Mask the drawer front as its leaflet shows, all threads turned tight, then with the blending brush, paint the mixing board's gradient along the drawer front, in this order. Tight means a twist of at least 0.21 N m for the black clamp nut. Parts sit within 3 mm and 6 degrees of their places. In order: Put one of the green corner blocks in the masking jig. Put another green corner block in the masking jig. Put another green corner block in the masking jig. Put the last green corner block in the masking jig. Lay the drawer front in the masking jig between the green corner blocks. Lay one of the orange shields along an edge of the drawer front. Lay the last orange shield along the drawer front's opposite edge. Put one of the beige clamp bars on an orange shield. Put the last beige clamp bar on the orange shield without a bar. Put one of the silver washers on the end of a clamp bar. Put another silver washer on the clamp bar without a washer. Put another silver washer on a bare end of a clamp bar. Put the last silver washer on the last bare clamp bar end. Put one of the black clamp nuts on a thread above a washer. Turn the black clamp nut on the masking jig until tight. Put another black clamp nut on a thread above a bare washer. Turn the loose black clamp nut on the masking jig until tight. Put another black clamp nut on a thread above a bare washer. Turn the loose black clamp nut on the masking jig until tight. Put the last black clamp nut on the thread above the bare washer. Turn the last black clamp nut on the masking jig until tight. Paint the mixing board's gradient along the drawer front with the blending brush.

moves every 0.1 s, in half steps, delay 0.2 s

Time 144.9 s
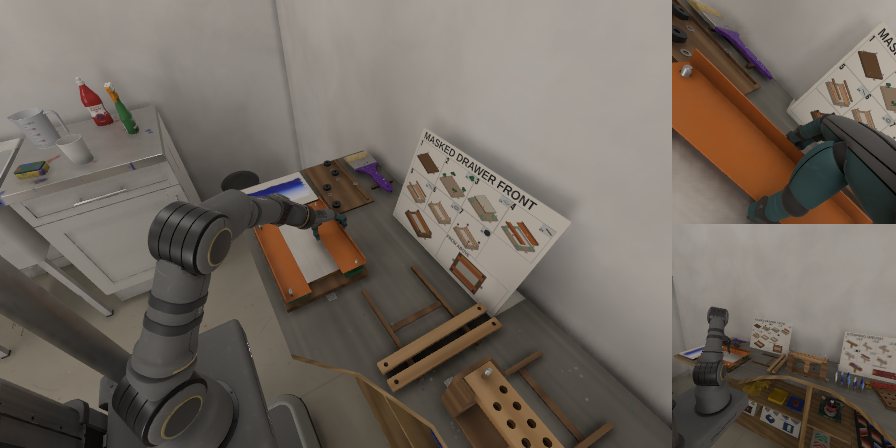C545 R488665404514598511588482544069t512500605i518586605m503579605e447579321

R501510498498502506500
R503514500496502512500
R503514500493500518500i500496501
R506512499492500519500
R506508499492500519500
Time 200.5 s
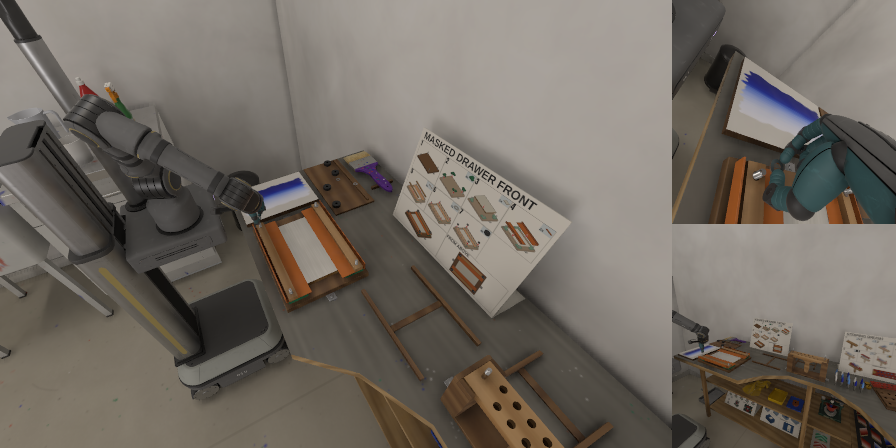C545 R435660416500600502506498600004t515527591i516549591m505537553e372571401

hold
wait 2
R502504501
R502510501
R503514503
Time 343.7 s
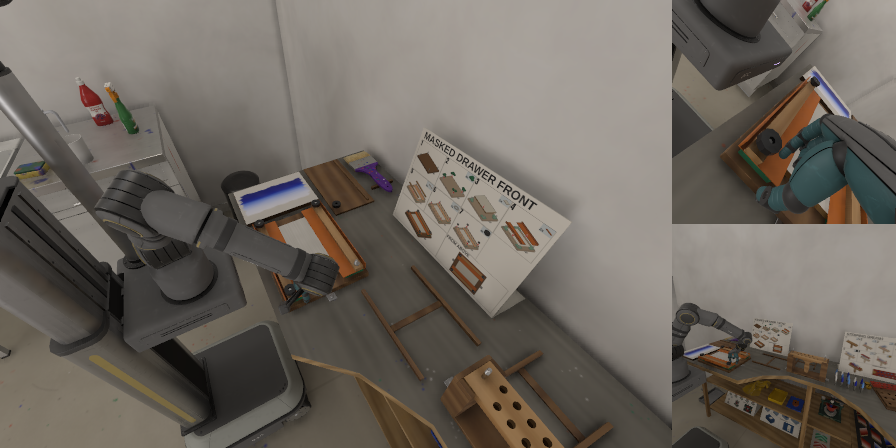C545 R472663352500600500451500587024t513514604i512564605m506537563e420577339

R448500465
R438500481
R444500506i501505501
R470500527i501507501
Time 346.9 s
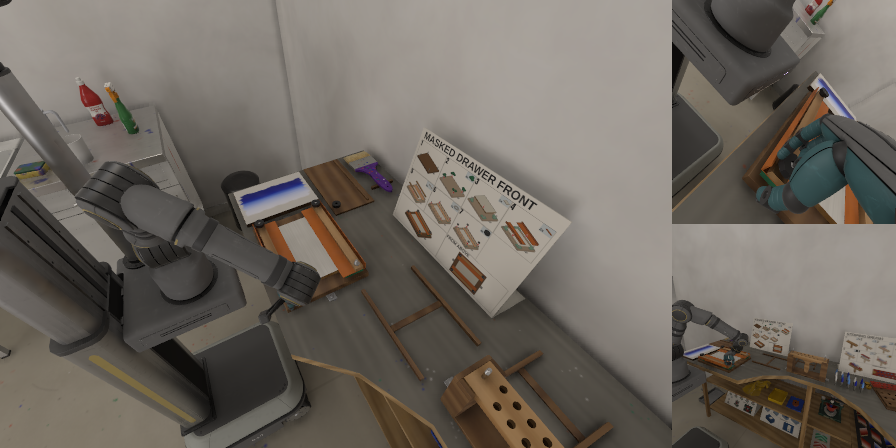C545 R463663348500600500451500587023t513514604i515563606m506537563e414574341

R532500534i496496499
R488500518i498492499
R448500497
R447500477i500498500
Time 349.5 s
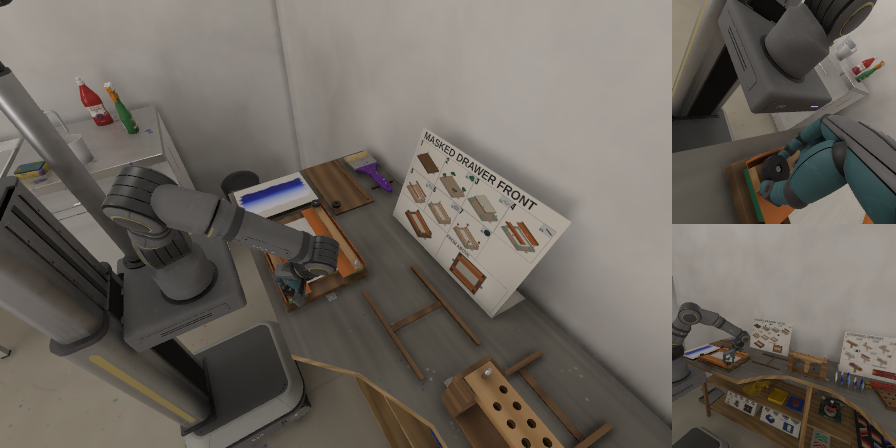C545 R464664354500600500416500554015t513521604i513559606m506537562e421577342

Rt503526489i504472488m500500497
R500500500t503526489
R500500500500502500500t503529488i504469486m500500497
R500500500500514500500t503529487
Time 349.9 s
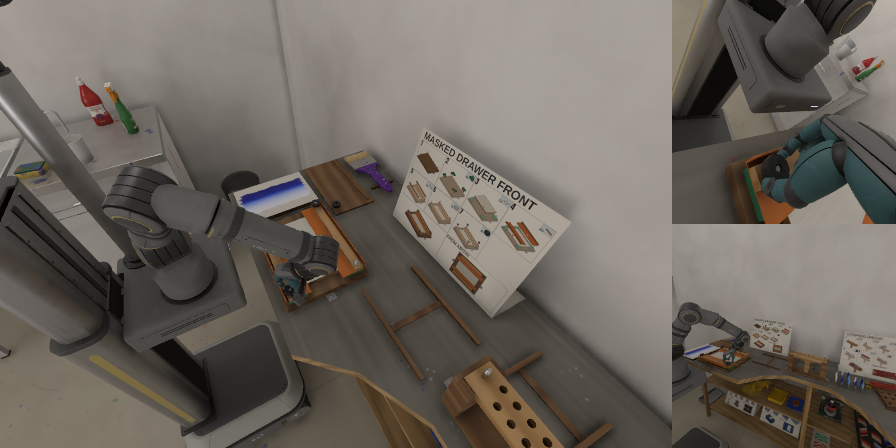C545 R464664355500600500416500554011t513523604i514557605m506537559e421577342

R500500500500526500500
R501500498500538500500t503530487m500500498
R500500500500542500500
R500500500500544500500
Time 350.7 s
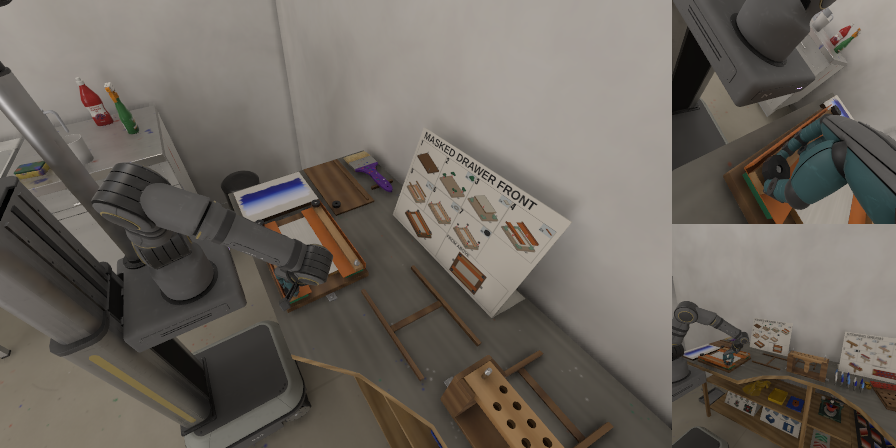C545 R464664354500600500433500575011t510523604i514557605m506537554e418575342

R503500500500546500500
R502500501500546500500t508530487
R503500500500546500500e476490504
R502500501500546500500
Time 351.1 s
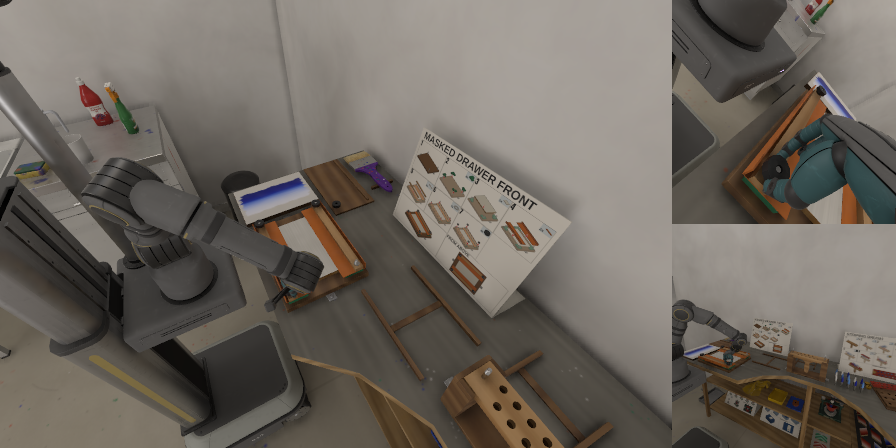C545 R464664354500600500453500588011t511523604i514557605m506538553e415573343

R501500498500546500500
R500500500500546500500
R500500500500546500500
R500500500500546500500
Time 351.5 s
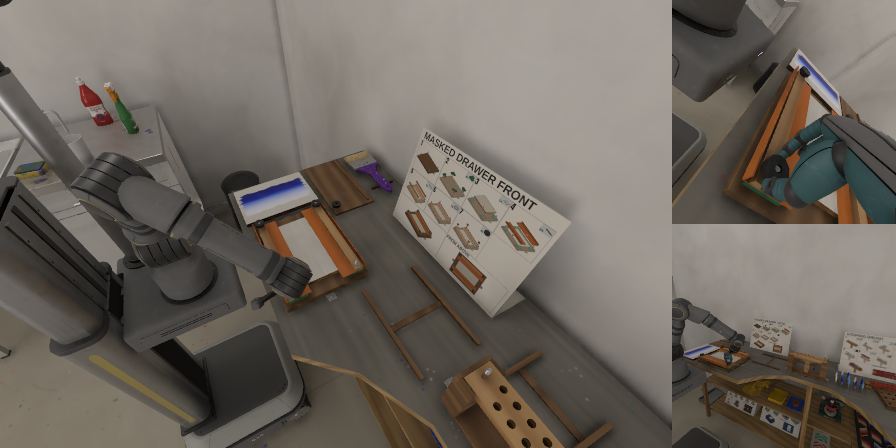C545 R464664355500600500475500597012t513523604i514557605m506538553e411572344

R501500498500544500500
R503500500500532500500
hold
hold
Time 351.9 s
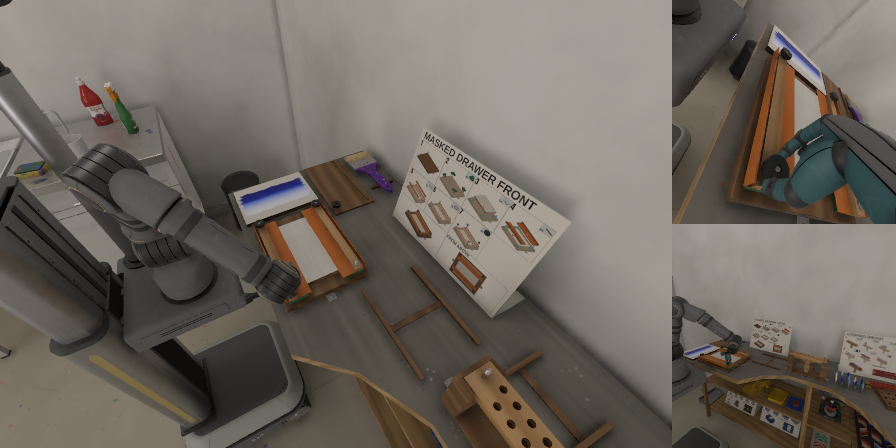C545 R464664355500600500498500600012t512523604i514557605m506538553e408570347

hold
hold
R503500500500490500500t506524491i502477491
R503500500502478501500t502508498i500492498
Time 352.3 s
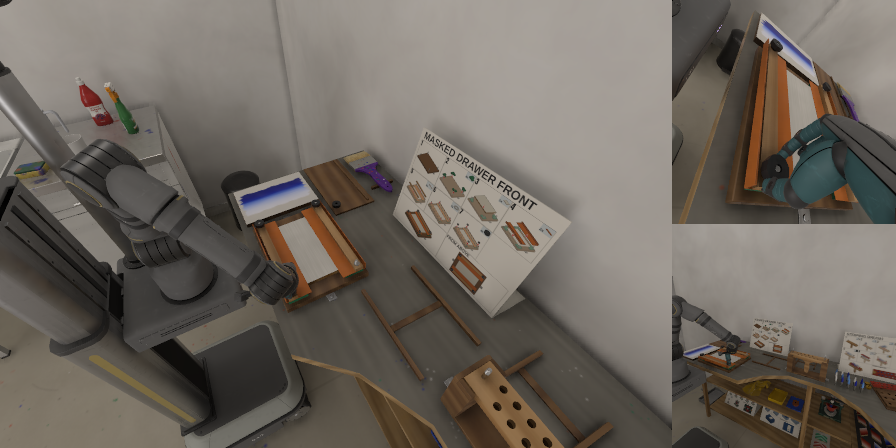C545 R464664355500600500506500600012t512523604i514557605m506538553e407569348

R503500500502466501500t500499500i501500500
R503500500500462500500t499499500i501501500
R503500500500460500500t499498500i501501500
R502500501500458500500t499498500i500501500
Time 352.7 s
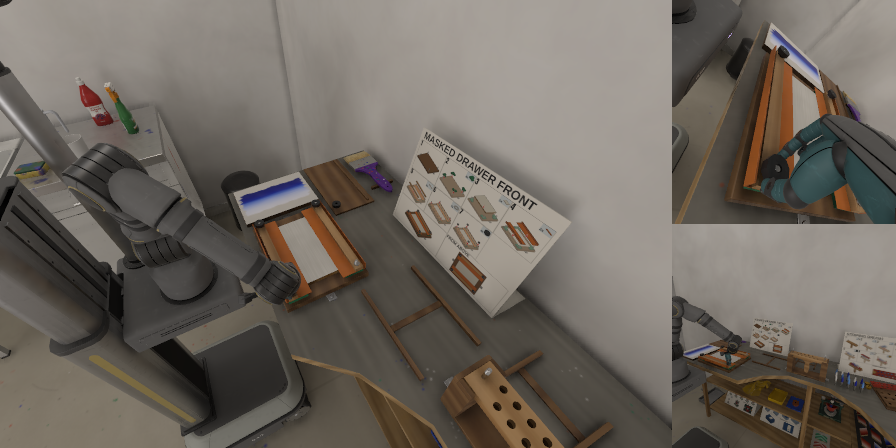C545 R464664354500600500496500600014t513522604i514559605m506538553e408570347

R502500501500444500500t499493500i500505500m500500501
R502500501500428500500t500492500i500506500m500499505
R500500500500414500500t500495500i499506500m500500505
R500500500499408502500i499501500m500500505
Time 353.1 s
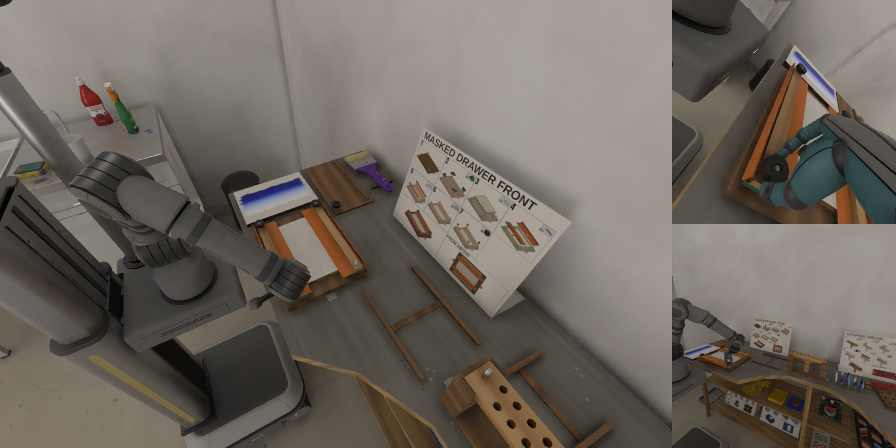C545 R464664355500600500472500596020t512517604i514562605m506538553e411572344

R500500500499406502500i499499500m500500505
R502500501499410502500t500501500
R502500501500432500500m500499503
hold
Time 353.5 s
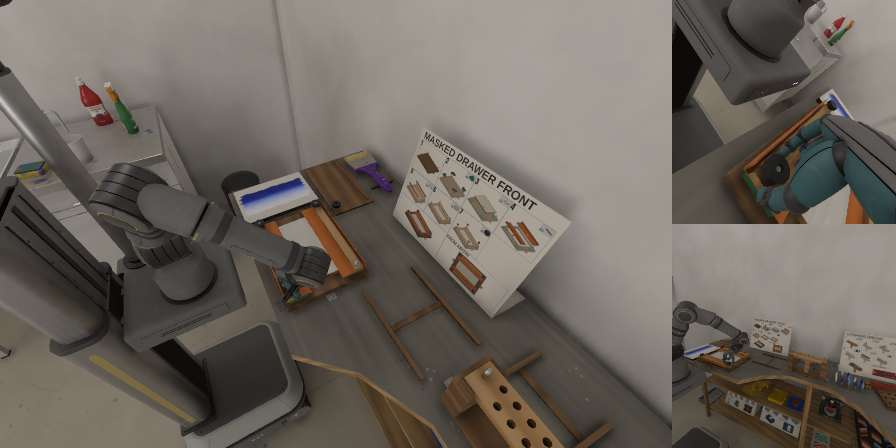C545 R464664354500600500431500573025t512514604i513565605m506537560e418575341

hold
hold
hold
hold
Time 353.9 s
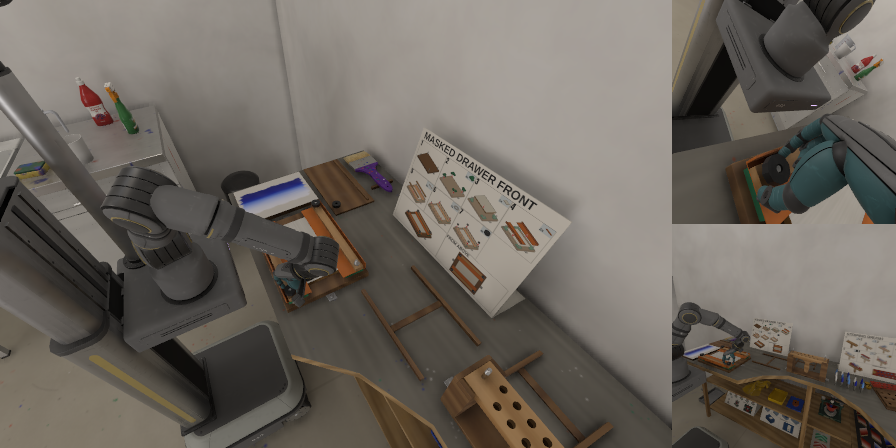C545 R464664355500600500416500555023t512515604i513564605m506536562e421577341

Rt501505500i500495500
Rt501511500i500489500
R500498500t500504500i500496500
Rt501514497i502487497m500500498
Rt502523492i504476491m500500497
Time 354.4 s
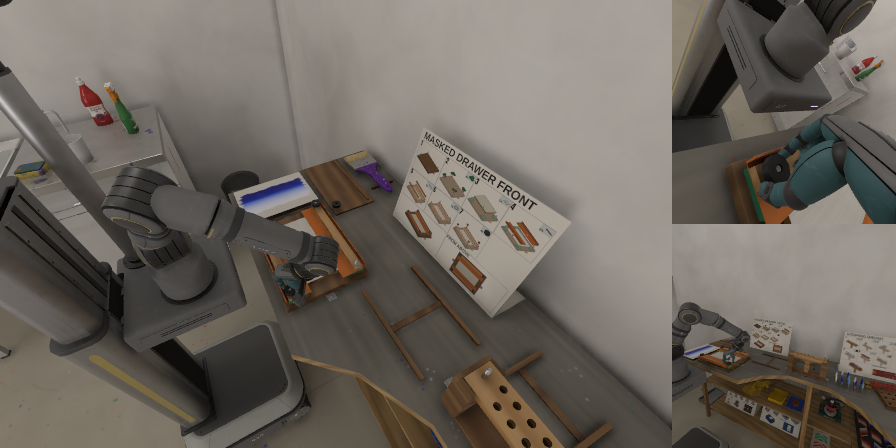C545 R464664355500600500416500554015t513520604i513559606m506536562e421577341

Rt503530488i504470487
Rt503528488m500500497
Rt503530487i502469486m500500497
Ri503469486
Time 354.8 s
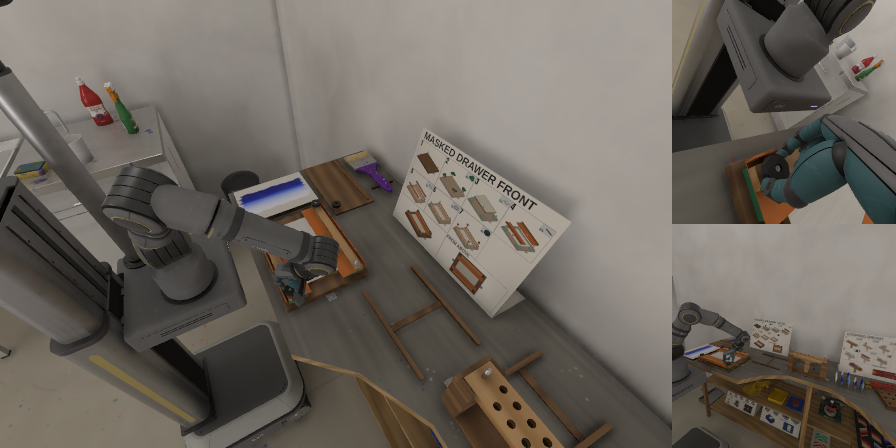C545 R464664355500600500416500555012t513523604i515558605m506536559e421577341

Rm500500497
R500498500500510500500t504530487
R500498500500524500500
R500498500500534500500m500500498
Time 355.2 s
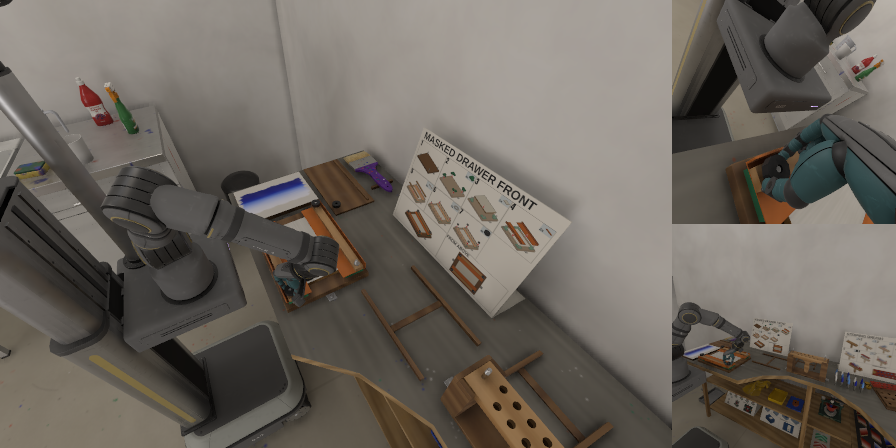C545 R464664354500600500416500555011t512523604i513557605m506536556e421577341

R501498498499540502500
R502498501500542500500
R502498501500544500500t507530487m500501499
R502498501500544500500
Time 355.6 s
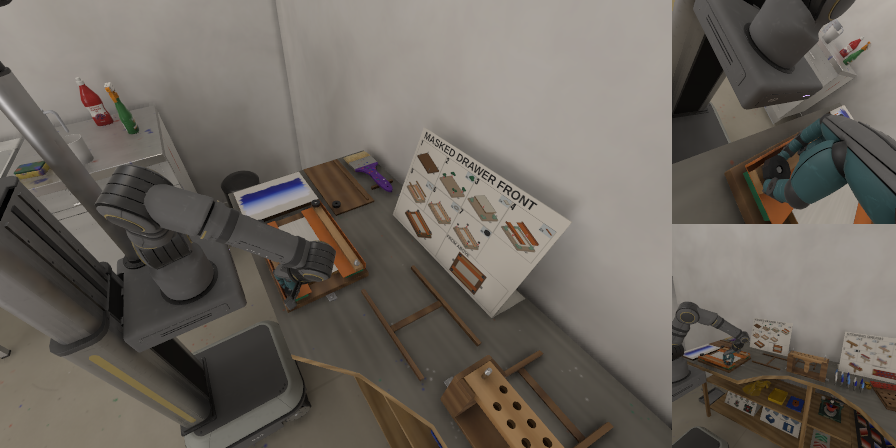C545 R464664354500600500426500567011t511523604i513557605m506536554e419576341

R502498501500544500500
R503498500500542500500
R503498500500542500500
R503498500500542500500
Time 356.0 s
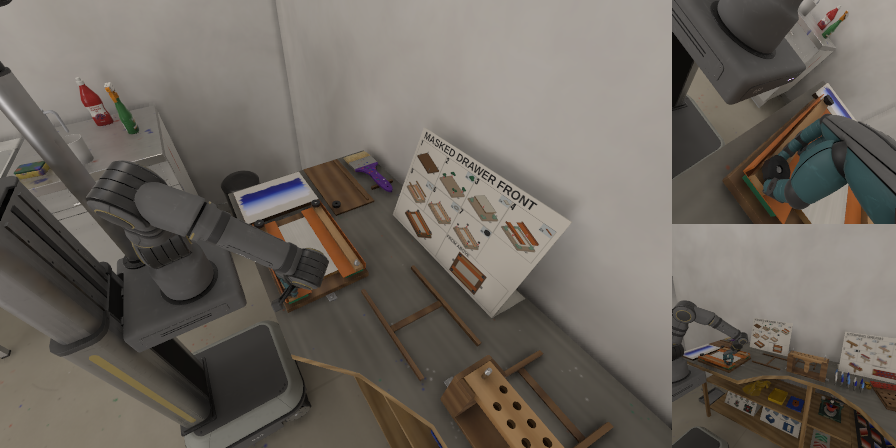C545 R464664354500600500443500582012t510523604i513557605m506537553e417575342

R503500500500542500500
R503498500500532500500
Rt509530487i505471487
hold
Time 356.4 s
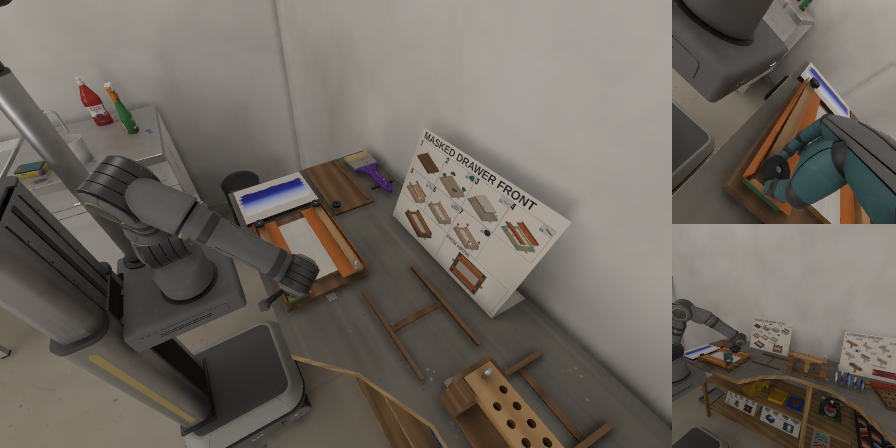C545 R464664354500600500462500592011t510523604i513557605m506537553e414573343

hold
hold
R503498500500514500500t511530486
R503498500500526500500
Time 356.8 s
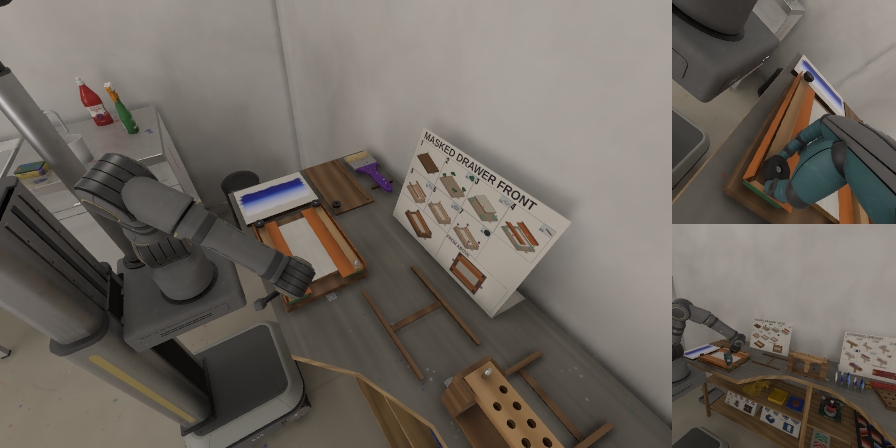C545 R464664354500600500467500594011t509523604i513557605m506537553e413572344

R503498500500538500500
R503498500500540500500
R503498500500532500500
hold
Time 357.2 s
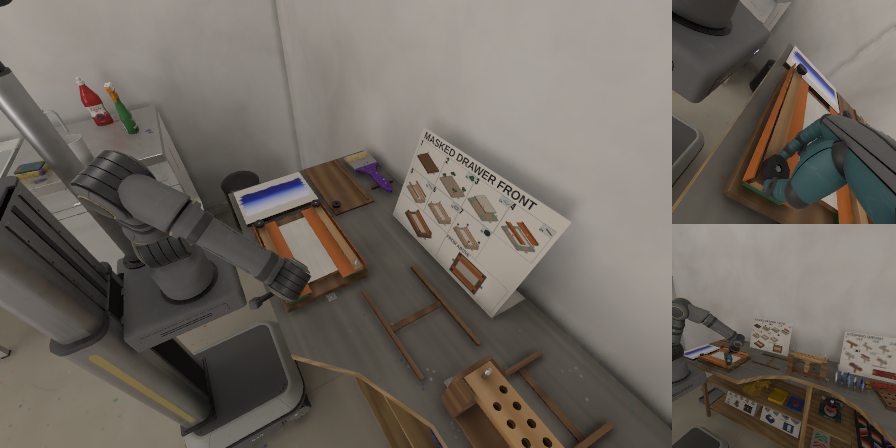C545 R464664355500600500479500598011t511523604i513557605m506537553e412572345

hold
hold
hold
R500500500498510499500
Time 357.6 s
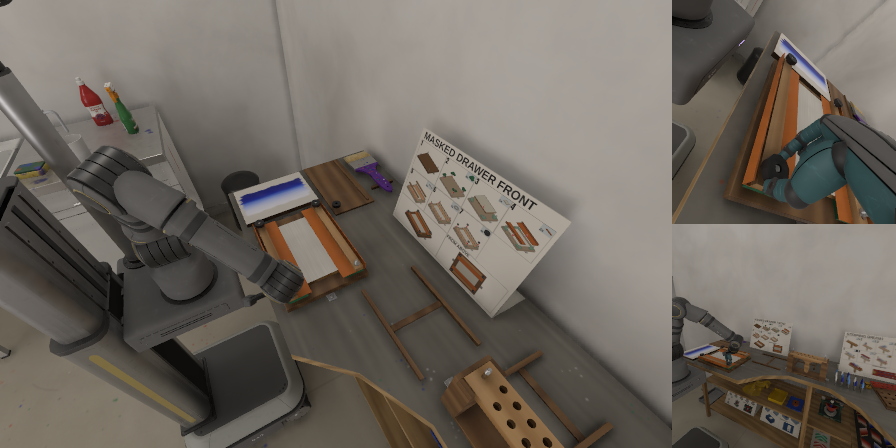C545 R464664355500600500489500599011t511523604i513557605m506537553e410570346

R500500500498518499500
R500498500498526499500
R500498500500528500500
R501498498500524500500
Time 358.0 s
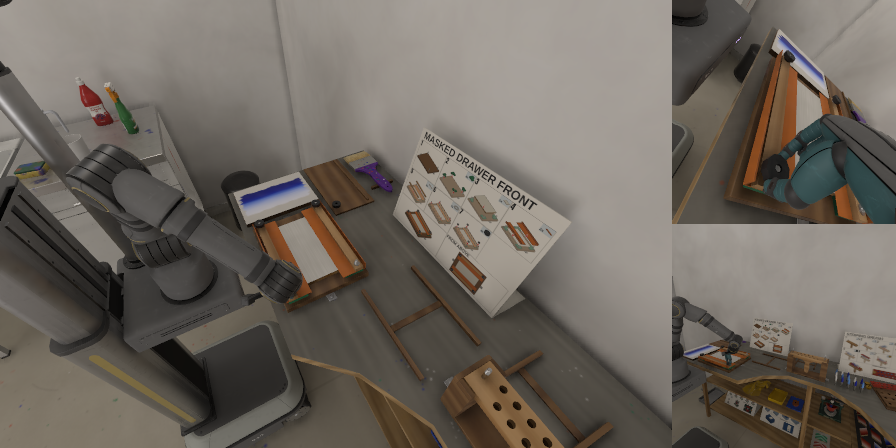C545 R464664355500600500493500600011t510523604i513557605m506537553e410570347

Rt512531486
R503498500
hold
hold
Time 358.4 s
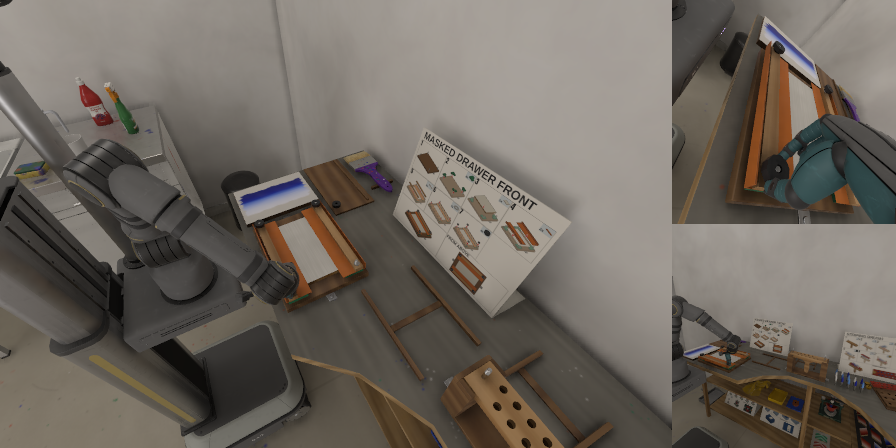C545 R464664355500600500504500600011t510523604i513557605m506537553e408569349

R503500500500490500500t510524492i503478492e500504487
R503500500500478500500t504509498i501492498
R503498500500468500500t500499500i500501500
R503498500500464500500i500501500
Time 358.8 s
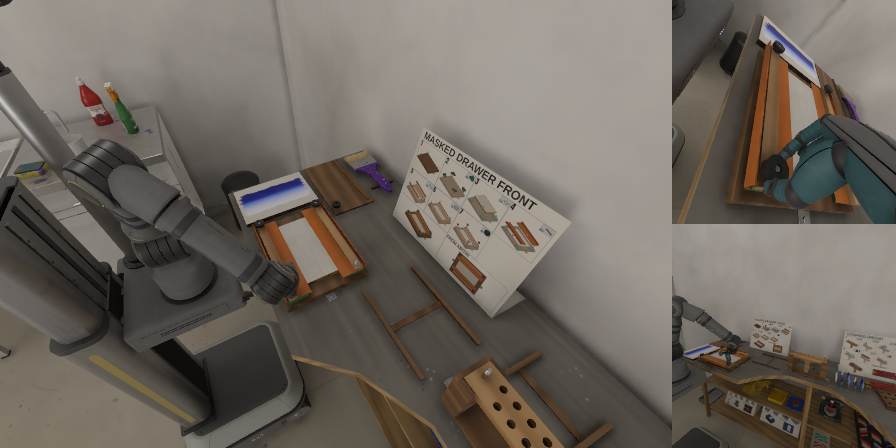C545 R464664355500600500502500600012t510523604i513557605m506537553e408569349

R503500500500462500500t500498500i500501500
R502500501500458500500t500498500i500502500
R500500500500444500500t500493500i500505500m500500501
R500500500500428500500t501493500i500507500m500499505
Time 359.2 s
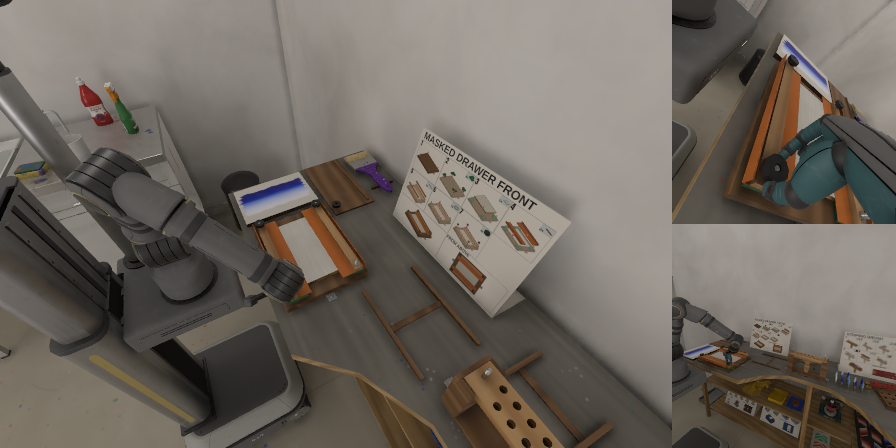C545 R464664354500600500484500599015t510521604i513560605m506537553e410571345

R500500500499416502500t502495500i500504500m500499506
R502500501499410502500i500501500m500499506
R502500501499408502500i500499500m500500505
R502500501500412500500
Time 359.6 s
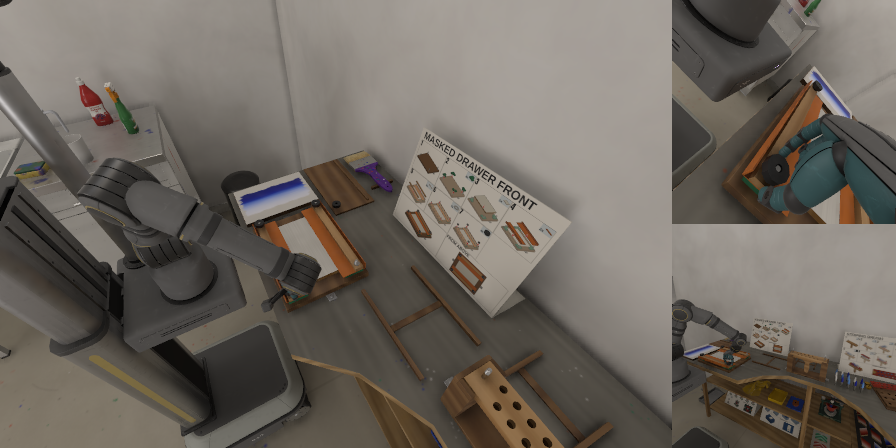C545 R464664354500600500450500587024t511514604i513565605m506536558e414573342

R500500500500434500500
hold
hold
hold
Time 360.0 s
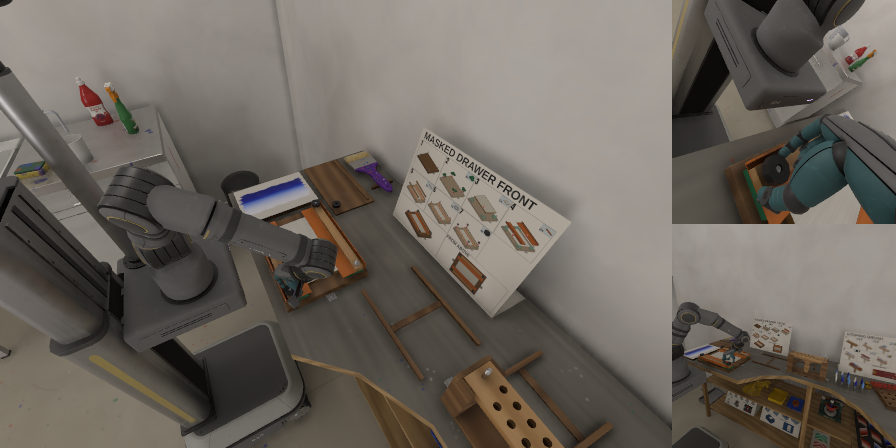C545 R464664354500600500419500558024t512514604i513565605m506536562e420576341

hold
R502498501
Rt501502500i500498500
Rt501508500i500492500
Rt501504500i500495500
Rt501509499i501491499
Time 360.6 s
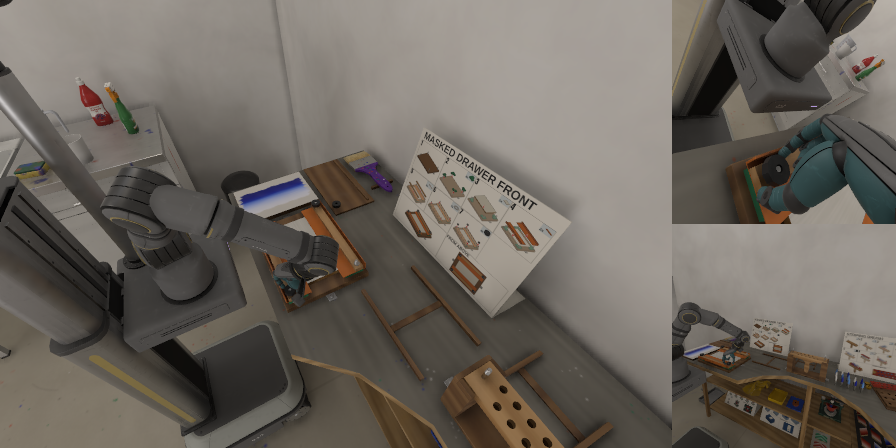C545 R464664355500600500416500555023t512514604i513564605m506536562e421577341

Rt501519495i502482494m500500498
Rt503529489i504472488m500500497
R501500498499498502500t503528488i505471487
Rt503529488i505470487m500500497
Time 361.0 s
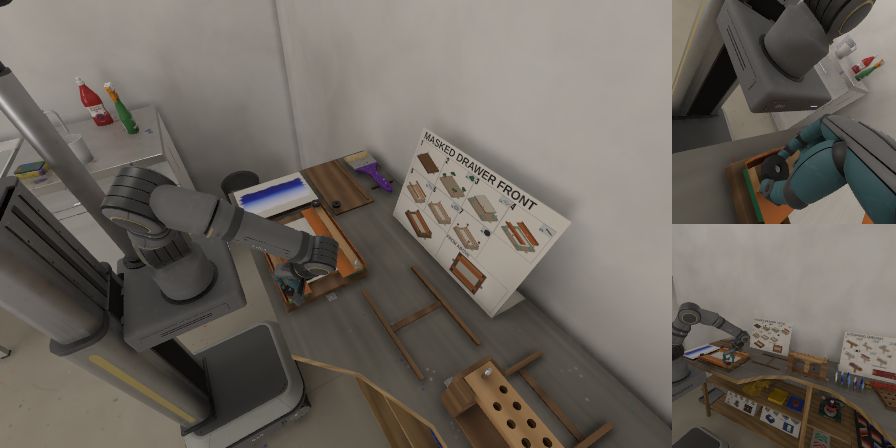C545 R464664355500600500416500555013t513522604i513558605m506536561e421577341

Rm500500497
R502500501500500500500
R502500501500502500500m500500497
R501500498500512500500
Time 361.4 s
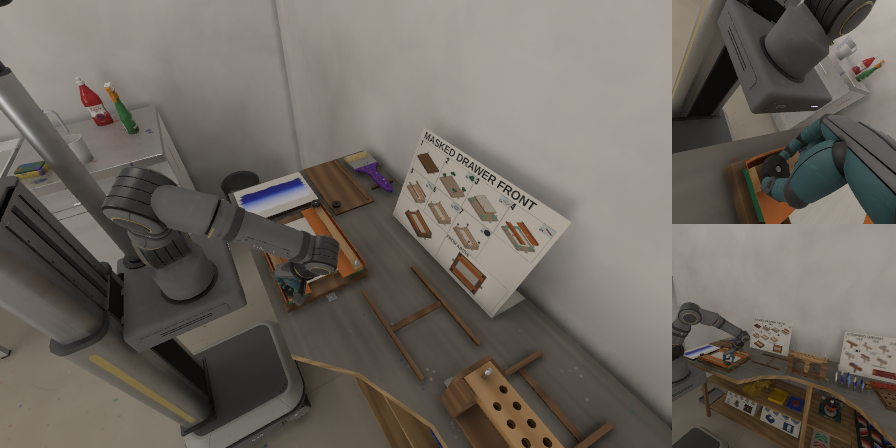C545 R464664355500600500416500554011t513523604i512557605m506536558e421577341

R501500498500522500500
R501500498500530500500m500501498
R501500498500534500500
R500500500500538500500
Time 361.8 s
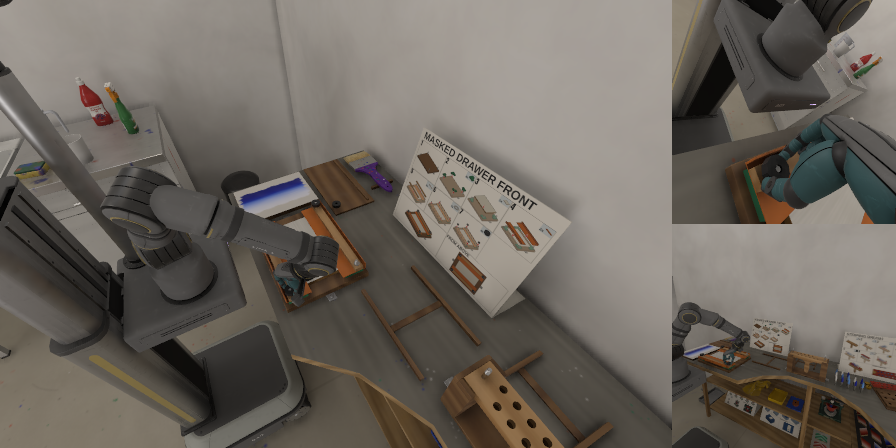C545 R464664355500600500418500558011t513523604i512557605m506536555e421577341

R502500501500538500500
R502500501500538500500
R502500501500538500500
R503500503500538500500t509529488
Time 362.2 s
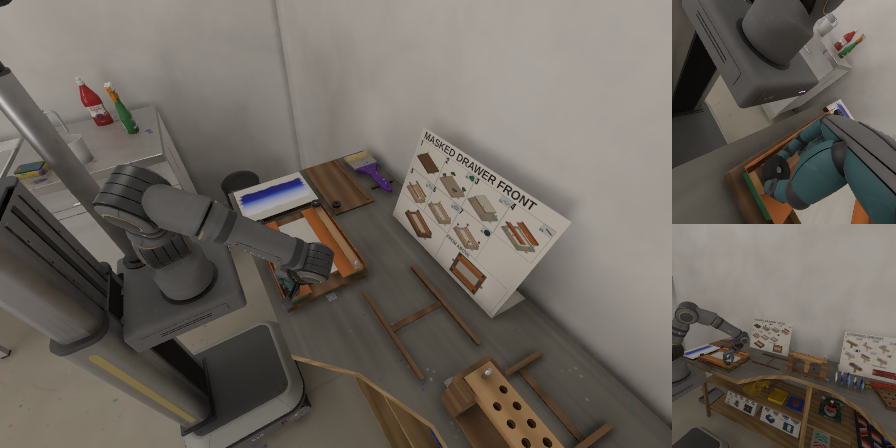C545 R464664354500600500430500571011t509523603i513557605m506537553e418576341

R504500501500538500500
R504500501500528500500
Rt512529488
hold
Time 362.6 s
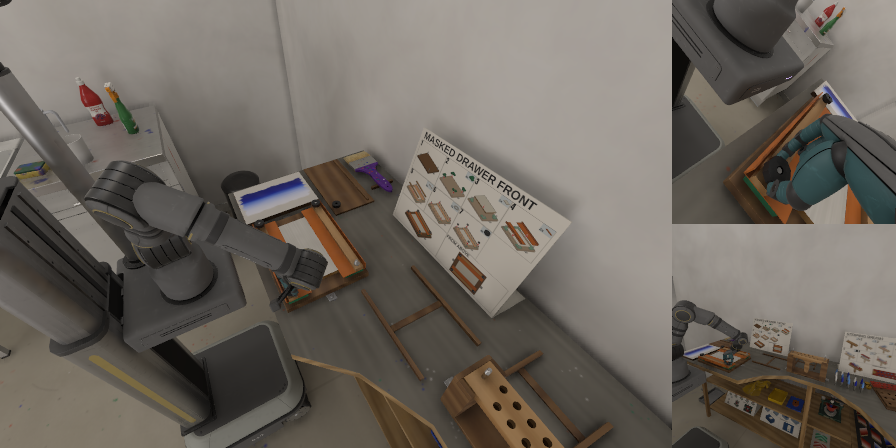C545 R463664354499600500445500583011t506524603i514556605m506537553e416574342

Rt514529487
hold
hold
R504500501501510498500t516529487
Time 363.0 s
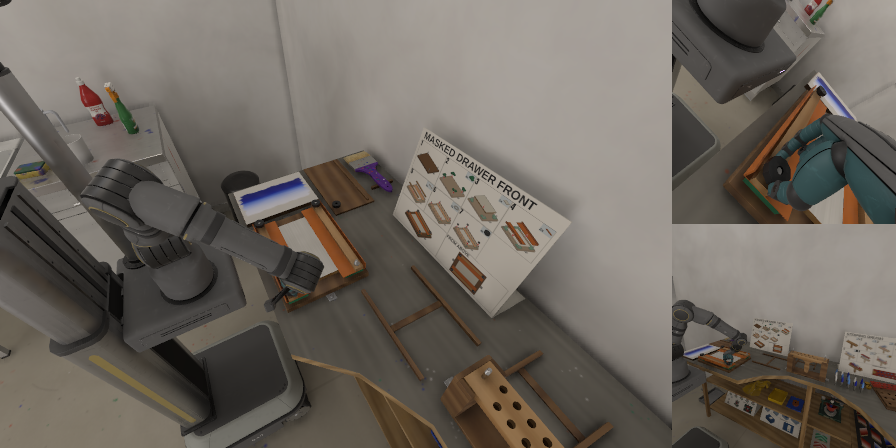C545 R463664354499600500451500587011t506524603i514556605m506537553e415574342

R504500501501516498500
R504500501500522500500
R504500501498524499500
R504500501498520499500t516530486i504472487
hold
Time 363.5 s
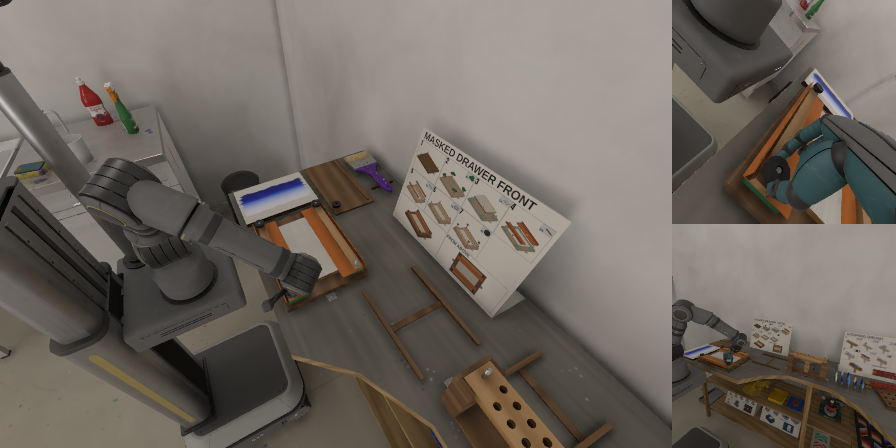C545 R463664354500600500455500589011t507524603i514556605m506537553e415573342

R503500500500508500500
hold
Rt515531486i505473488
hold
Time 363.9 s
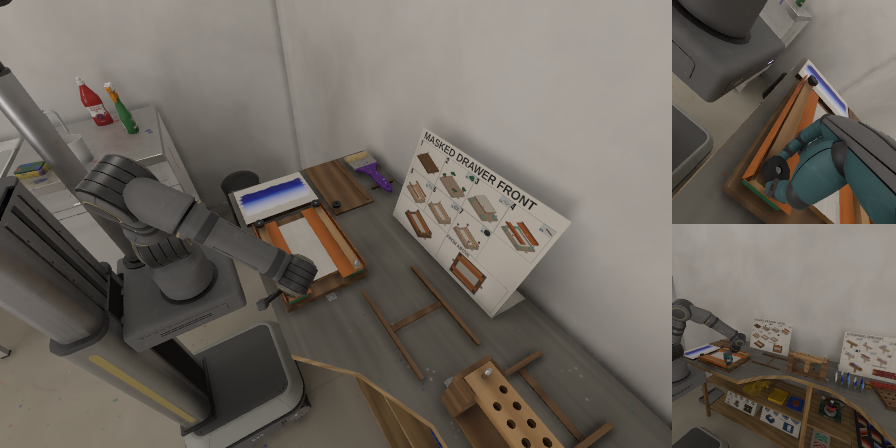C545 R464664355500600500462500593011t509523604i513557605m506537553e413573343

R504500498500500500500t512524491i504479492
R504500498500490500500t504508498i500492498
R504500498500478500500t500499500i499500500
R503500500500468500500t499498500i498501500
R504500501500464500500t500497500i499501500
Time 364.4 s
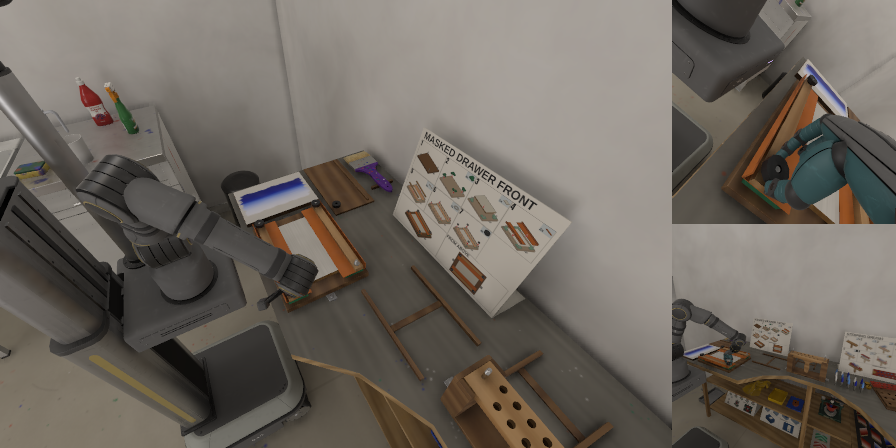C545 R464664355500600500462500592012t509523604i515557605m506537553e414573343

R504498501500460500500t500497500i499501500
R502498501500460500500t501493500i499504500m500500501e514512489
R502494501500464500500t502493501i499506500m500499505
R502490501500468500500t503495501i500506500m500500505
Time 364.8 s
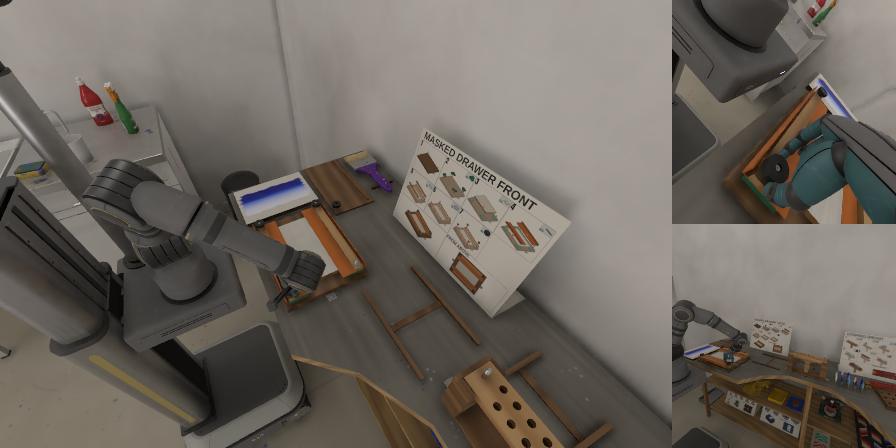C545 R464664354500600500446500584016t508520604i513560605m506537553e416574342

R500482500t503498501i500502500m499500505
R500474500i500499500m499500505
R500464500i500498500
R500460500500498500500
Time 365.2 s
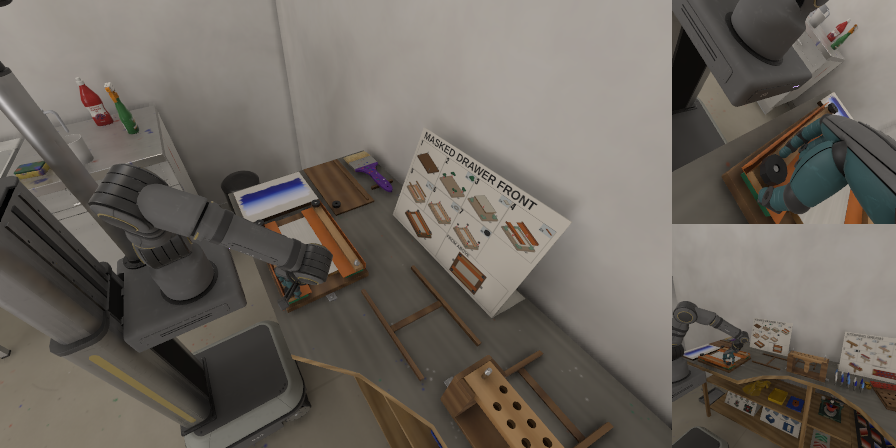C545 R464663354500600500432500574025t511514604i512566605m506537558e418575341

R502468501
hold
hold
hold
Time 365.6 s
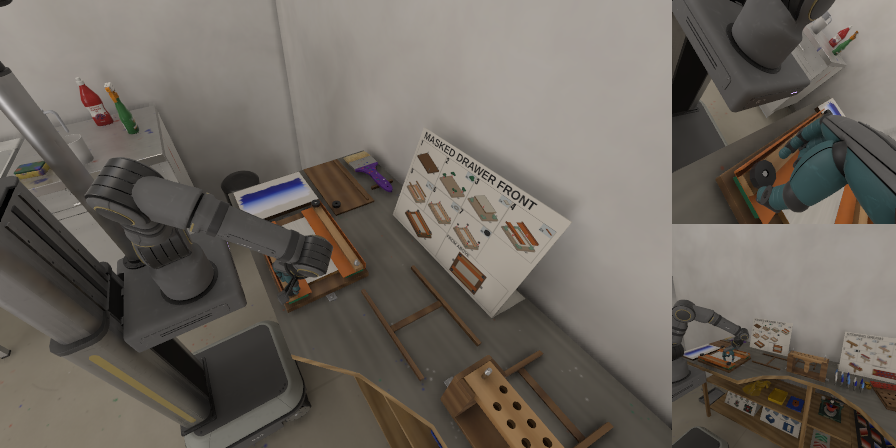C545 R464657354500600500431500572024t512514605i512565605m505537562e416574343

hold
hold
R506494515
R512488530
R522486559500502500500
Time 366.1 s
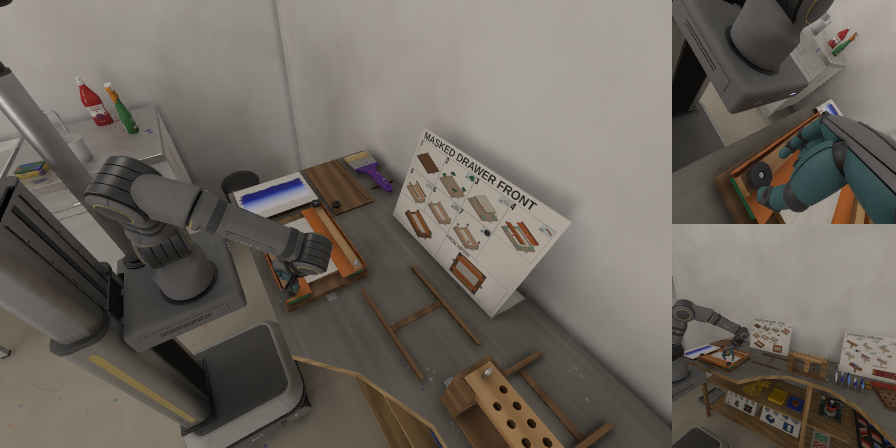C545 R464656354500600500431500572024t512514605i512565605m505537562e416573344

R530490584
R538494611
R546498633500502500500
R551498653
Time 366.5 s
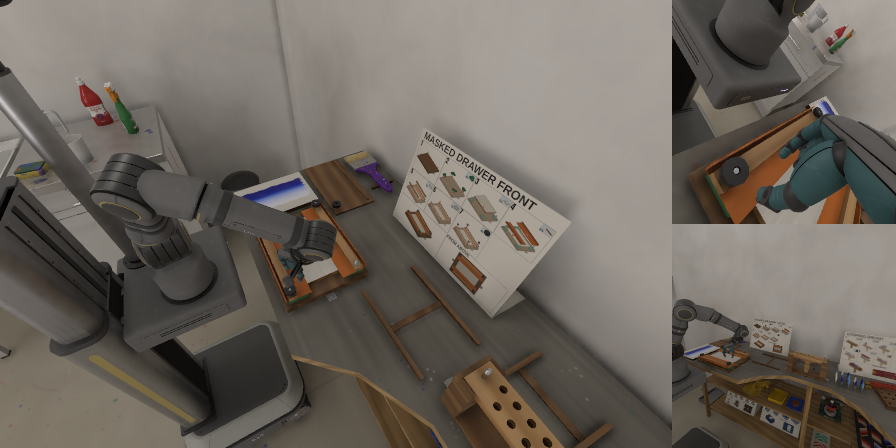C545 R467655363500600500431500573024t512514605i512565605m505537562e417573345

R555500664
R557500670500504500500
R557500673
R557500673503504500500
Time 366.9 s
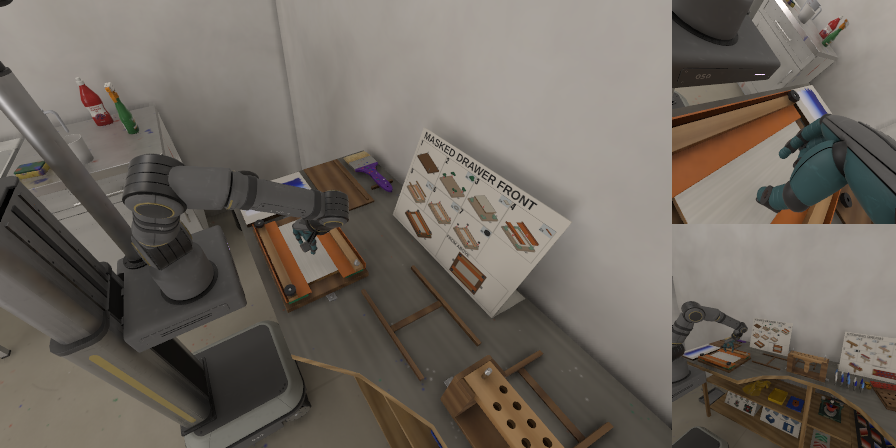C545 R475654385500600499432501573024t512514605i512565605m505537562e425576348

R557500673
R559500672503504500500
R557500670501504498500
R555504666
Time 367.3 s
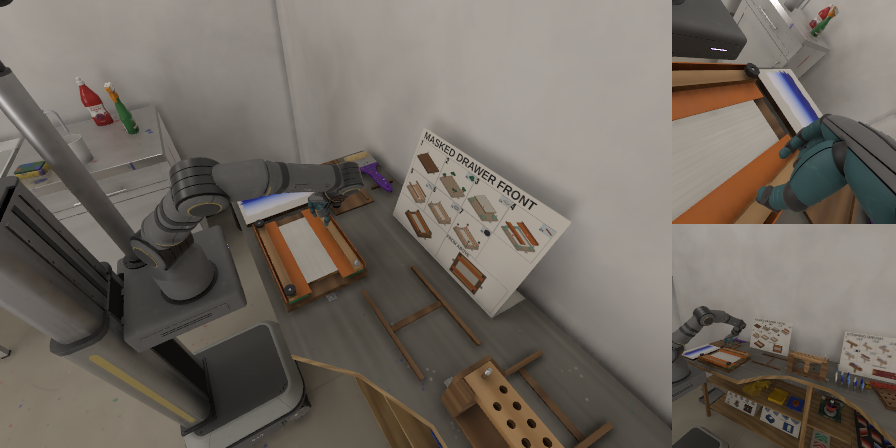C545 R483654411499600499433500574024t512514605i512565605m505537562e437583355

R551510653
R541530624501502498500
R529548588
R518558551
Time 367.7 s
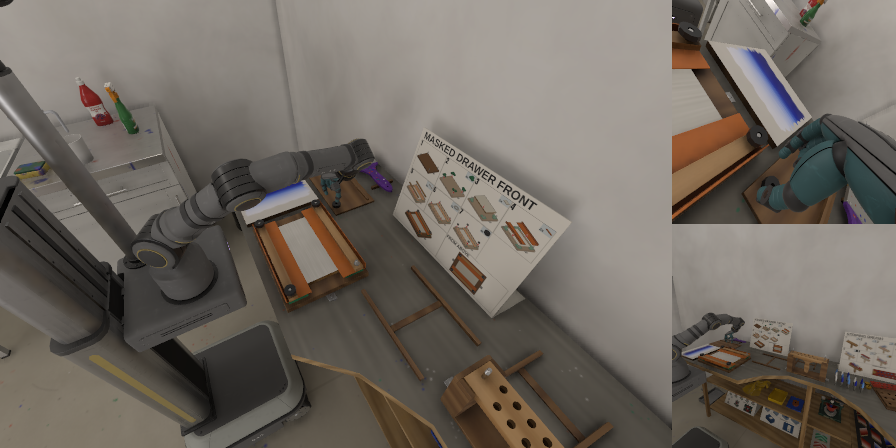C545 R491655435499600499434500575024t512514605i512565605m505537562e448594370

R511552524
R505536509
hold
hold
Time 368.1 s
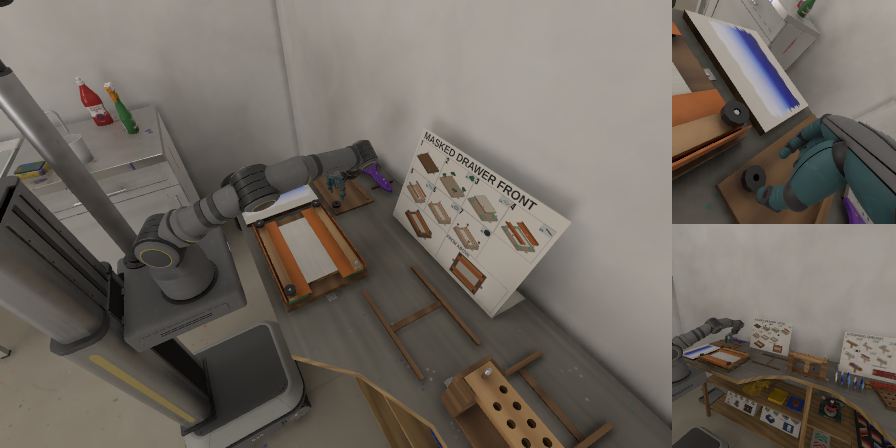C545 R494663444499600500434500575024t512514605i512565605m505537562e452603379

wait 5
R500500497
hold
hold
hold
